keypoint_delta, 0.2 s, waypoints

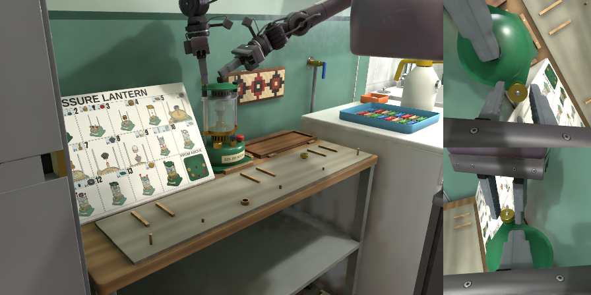R 3 142 1093, -80 48 -36, -41 0 91, 0. L -50 156 1053, 12 99 1, 7 0 -100, 32. Base. Camera 433, 0 33 94, 100 0 0

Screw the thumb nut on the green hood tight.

R500504499502503502502503502 L505500488528500545448500499 B500500500
